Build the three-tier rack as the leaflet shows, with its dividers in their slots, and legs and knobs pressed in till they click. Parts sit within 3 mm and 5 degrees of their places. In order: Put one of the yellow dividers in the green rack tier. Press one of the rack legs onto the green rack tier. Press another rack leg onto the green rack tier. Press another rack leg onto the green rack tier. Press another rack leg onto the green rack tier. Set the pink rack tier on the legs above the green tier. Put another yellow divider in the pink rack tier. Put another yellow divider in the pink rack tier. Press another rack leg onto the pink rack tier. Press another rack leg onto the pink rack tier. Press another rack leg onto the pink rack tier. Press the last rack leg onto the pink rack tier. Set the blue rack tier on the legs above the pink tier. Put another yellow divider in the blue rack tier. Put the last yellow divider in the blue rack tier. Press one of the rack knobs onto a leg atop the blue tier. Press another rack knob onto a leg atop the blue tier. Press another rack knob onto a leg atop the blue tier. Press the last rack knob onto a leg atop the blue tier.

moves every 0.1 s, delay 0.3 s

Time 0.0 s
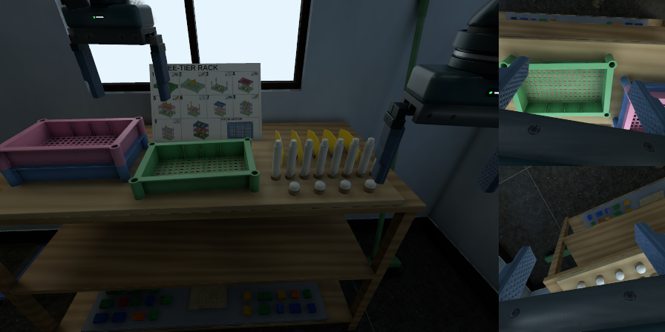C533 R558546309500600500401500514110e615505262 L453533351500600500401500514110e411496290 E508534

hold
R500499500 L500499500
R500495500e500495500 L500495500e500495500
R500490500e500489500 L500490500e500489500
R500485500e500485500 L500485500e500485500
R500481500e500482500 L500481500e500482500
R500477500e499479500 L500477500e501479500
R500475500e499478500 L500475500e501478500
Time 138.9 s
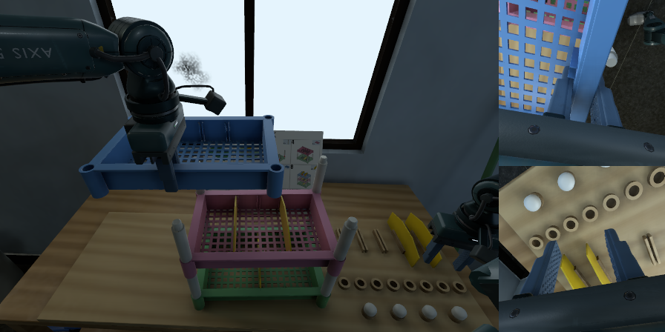C537 R612627326500600500405500532050e631540261 L476571328500600499500499400018e421509276 E478537

L547500490501500499500
L537504492
L524506495
L511504498
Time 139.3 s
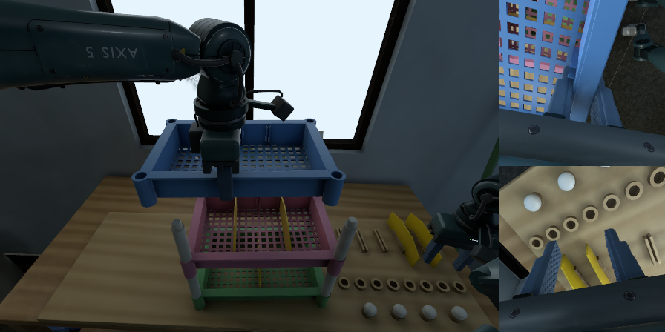C537 R612628326500600500405501532050e631540261 L498571323499600500501500400018e436508280 E478537

L503501500
hold
hold
L499503499
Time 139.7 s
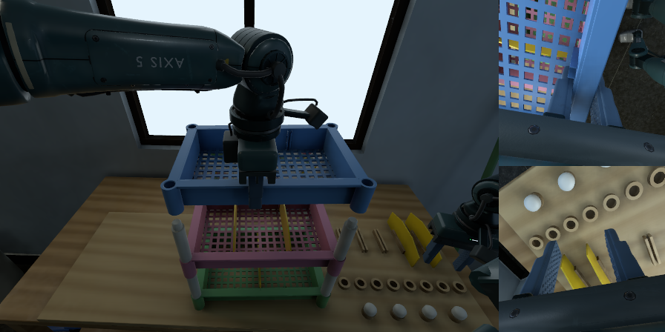C537 R612627326500600500405500532050e631540261 L505573321500600500501500400018e441509281 E478537

L498507498e499498499
L498508497
L498507498
L499508499
L500507499
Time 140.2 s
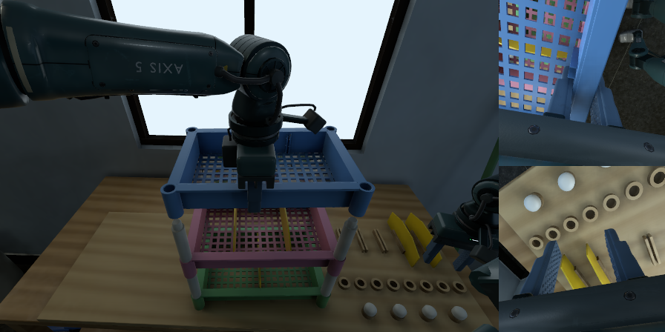C537 R612627326500600500405500532050e631540261 L504575320500600500501500400018e441509281 E478537

L500507500
L500507500
L500507500
L500508500
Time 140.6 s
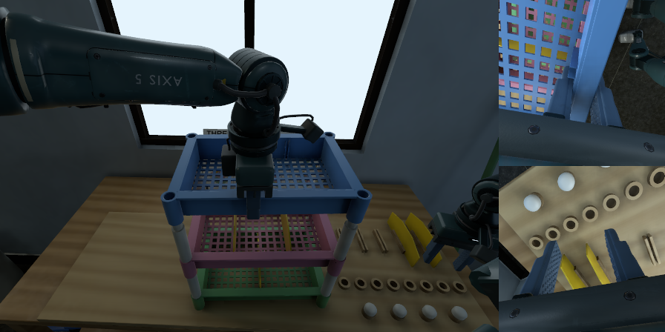C537 R612627326500600500405500532050e631540261 L504579320500600500501500400018e440510282 E478537

L500508500
L500507500
hold
L500502500500500500500
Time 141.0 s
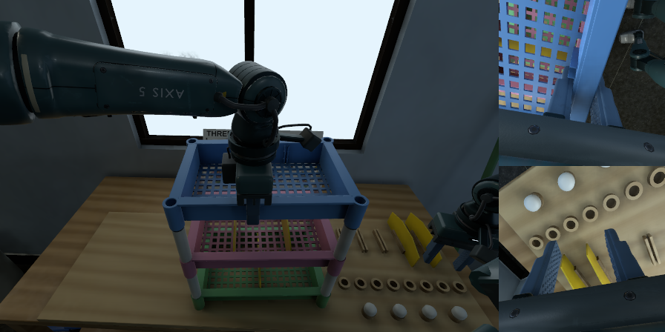C537 R612627326500600500405500532050e631540261 L504583320500600500501500400018e440512282 E478537

hold
hold
L500500500
hold
hold
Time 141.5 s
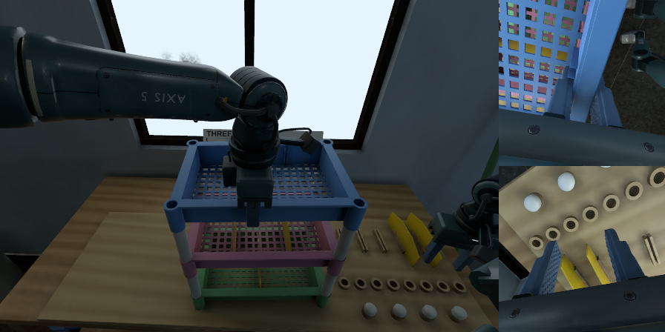C537 R612627326500600500405500532050e631540261 L504583320500600501501501400018e440512283 E478537

hold
L500500500500500500512
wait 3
L500499500
L500497500
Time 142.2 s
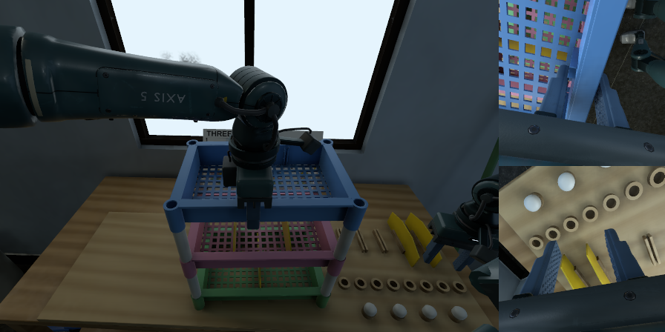C537 R612627326500600500405500532050e631540261 L504583320500600501501501400030e440512283 E478537

L500492500
L500487500
L500482500
L500478500
L498477499500500500520
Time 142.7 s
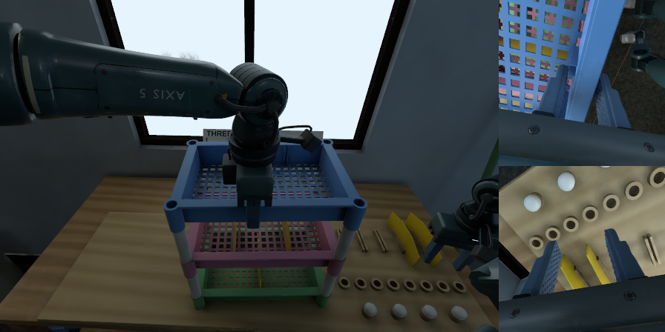C537 R612627326500600500405500532050e631540261 L504581320500600501501501400030e440511282 E478537

L492480498
L482485495
L468493490
L458498486
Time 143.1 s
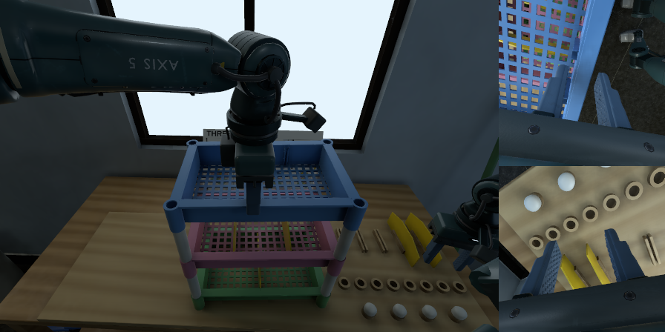C537 R612627326500600500405500532050e630540261 L503571320500600501501501400036e439507280 E478537

L452500485e456494482
L449501484e455495478
L450501484e456498477
L449500484e457501474
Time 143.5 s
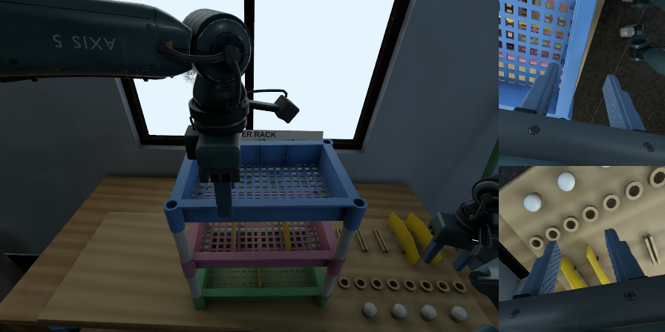C537 R612627326500600500405500532050e631540261 L488568315500600501501501400050e422504274 E478537

L449501484e459503472
L450502483e462506470
L449502484e464508468
L449502484e466510466
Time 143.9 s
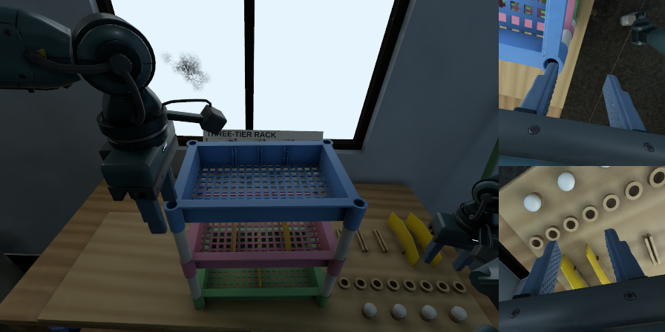C537 R612627326500600500405500532050e631540261 L466569308500600501501501400050e403504262 E478537

L449503484e469511465
L450503484e472512464
L449503483e474514461
L450503484499500501500
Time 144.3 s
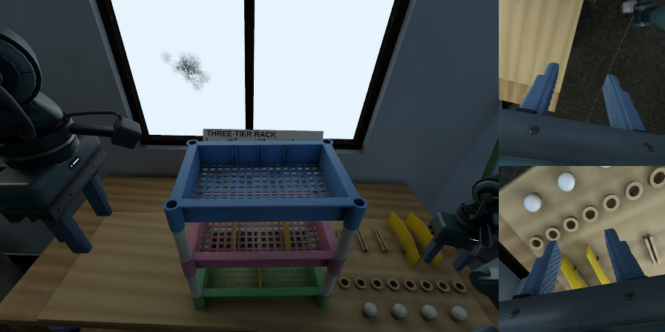C537 R612627326500600500405500532050e631540261 L443569301500600501501501400050e387508247 E478537

L449503484
L450503485
L452503485
L458503486
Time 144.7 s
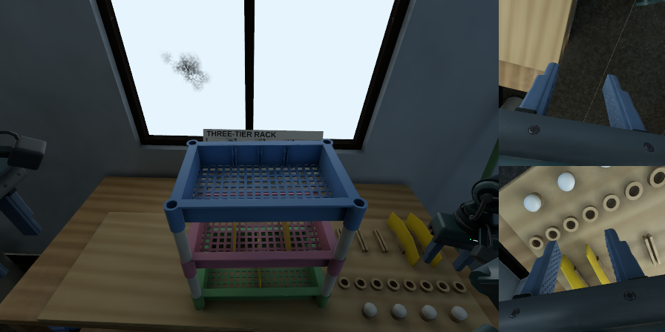C537 R612627326500600500405500532050e631540261 L421571294500600500501500400050e377515230 E478537

L468502490e495509479
L481501494e498503488
L492500498
hold
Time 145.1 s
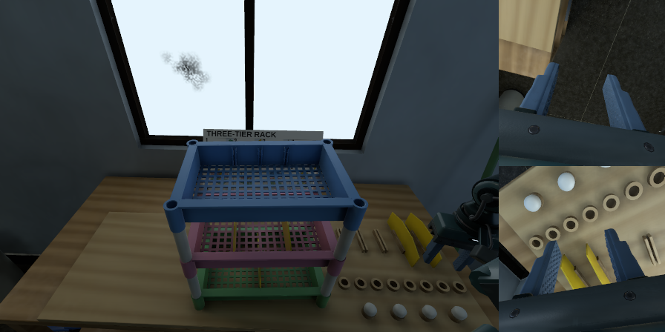C537 R612627326500600500405500532050e631540261 L401572288500600500501500400050e372522217 E478537

hold
hold
B498497504
B494491514
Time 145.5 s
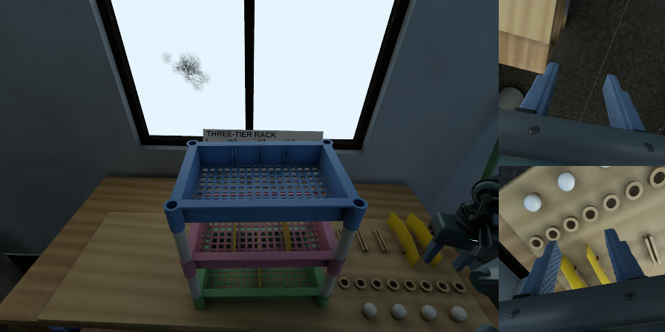C537 R612628326500600500405500532050e631540261 L398572287500600500501500400050e372523216 E478537

B490483525
B487476534
B484471541
B482468545
B481468546
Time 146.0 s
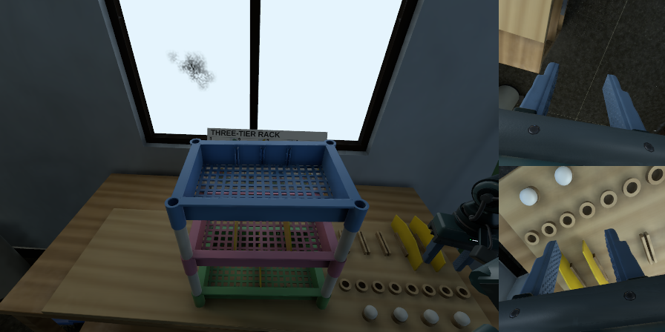C537 R612627326501600500405501532050e632540263 L398573287500600500501500400050e374523214 E478537

B482469545
B484472541
B487476534
B491483524
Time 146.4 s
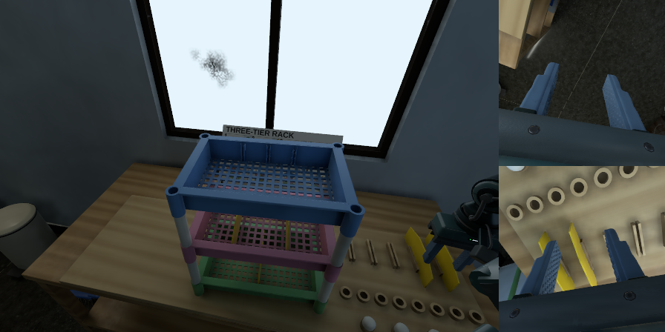C536 R612628326500600500405500532050e630540262 L398572287500600500501500400050e372523216 E478537

B495491513
hold
hold
hold
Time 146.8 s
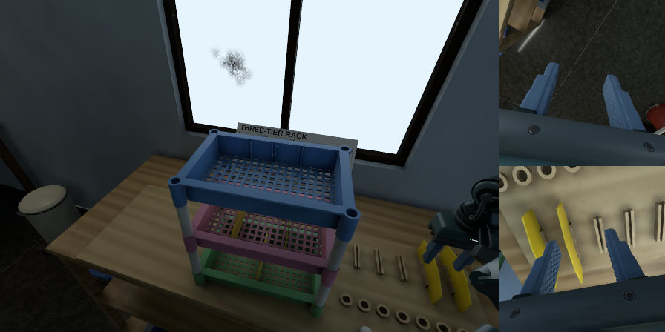C537 R612628326500600500405500532050e630540262 L398572287499600500501500400050e372523215 E478537

hold
hold
R507508501500500500474
R514517503
